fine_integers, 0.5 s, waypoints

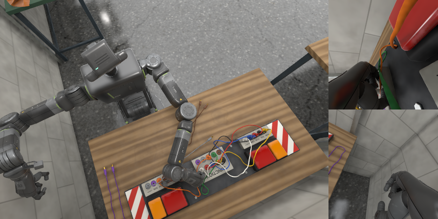R 422 -470 1042, 0 0 -100, 92 -38 0, 15, tips 17 26 107, 17 68 108, 6 43 74, -10 40 66, -22 39 59. L 686 203 870, -16 55 -82, -96 -29 -1, 1, tips 17 -34 107, 18 -57 108, 7 -44 74, -10 -40 66, -22 -39 59. Base. Camera 553 95 1781, -30 9 -95, 41 91 -4
42219,-46976,104168,-26110,-17422,37,1463,1719,2591,10654,1709,6798,10778,634,4311,7425,-981,4013,6598,-2156,3889,5937,68576,20321,87005,-21628,16005,6730,85,1728,-3445,10654,1846,-5698,10767,671,-4363,7372,-1011,-4026,6627,-2161,-3939,5927,0,0,0

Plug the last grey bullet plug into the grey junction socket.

42250,-46988,104155,-26127,-17432,27,1475,1732,2526,10668,1696,6801,10781,629,4323,7515,-987,4014,6569,-2116,3878,5853,68453,20353,86720,-21631,16039,6819,0,1730,-4011,10632,1910,-4846,10716,668,-4362,7381,-1022,-4044,6552,-2135,-3915,5929,-14,-3,-1
